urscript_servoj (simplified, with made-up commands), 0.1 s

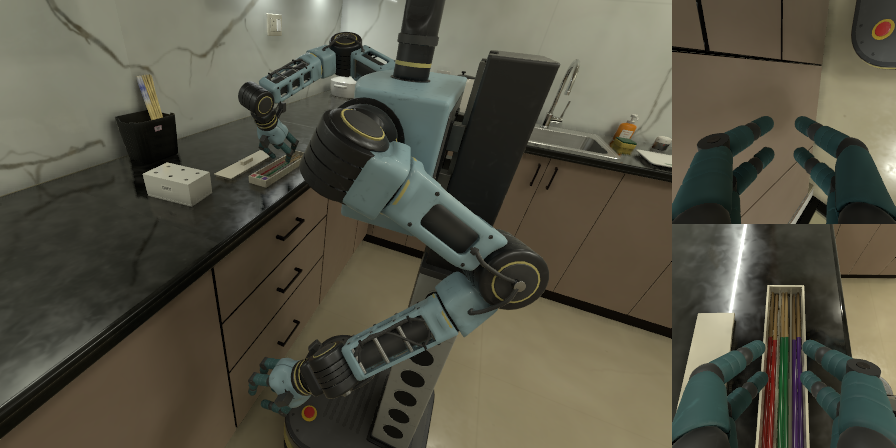R joints 108 30 -117 105 88 -103 -111, 444 -223 919, 2 -59 -81, -100 -3 -1, 36, tips 19 -26 131, 19 26 131, -19 26 132, -19 -25 131. L joints -67 -14 20 118 66 -26 -72, 166 299 629, 64 -1 -77, -77 0 -64, 20, tips 19 18 131, 19 -18 131, -19 -18 131, -19 18 131. Torso joints 647. Base. Camera -65 611 1283, 29 -79 -53, -91 -40 9
right: servoj([1.8893, 0.5211, -2.0466, 1.8391, 1.5319, -1.7948, -1.9335])
right: rq_move(173)
right: set_thumb([0.019, -0.026, 0.131])
right: set_index([0.019, 0.026, 0.131])
right: set_middle([-0.019, 0.026, 0.132])
right: set_ring([-0.019, -0.025, 0.131])
left: servoj([-1.1614, -0.2473, 0.3479, 2.0653, 1.1548, -0.4523, -1.2492])
left: rq_move(209)
left: set_thumb([0.019, 0.018, 0.131])
left: set_index([0.019, -0.018, 0.131])
left: set_middle([-0.019, -0.018, 0.131])
left: set_ring([-0.019, 0.018, 0.131])
set_torso([0.647])
set_base([0.000, 0.000, 0.0000])

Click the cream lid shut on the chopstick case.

right: servoj([1.9567, 0.5284, -2.0310, 1.8453, 1.5865, -1.8302, -1.9614])
right: rq_move(177)
right: set_thumb([0.019, -0.025, 0.131])
right: set_middle([-0.019, 0.025, 0.131])
left: rq_move(208)
